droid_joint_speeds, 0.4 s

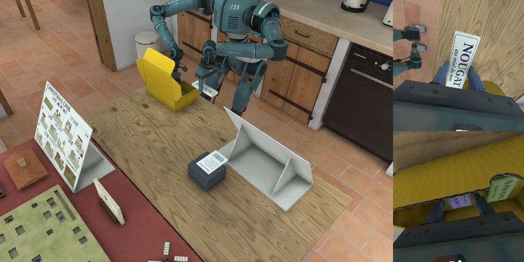R joints 84 20 -109 91 56 -64 85, 533 -54 825, 43 0 -90, 1 100 1, 67. L joints 91 46 -92 98 90 -84 -38, 492 203 952, 6 -6 -100, 100 0 6, 44. Torso joints 383. Base. Camera 1384 1035 1816, -51 -51 -69, -71 71 0

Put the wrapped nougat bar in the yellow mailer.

[0.22, 0.09, 0.06, 0.26, 0.17, -0.17, 0.03, 0.39, 0.01, -0.02, 0.00, 0.01, 0.00, -0.01, 0.02, 0.69, -0.004, 0.000, 0.000, 0.000]
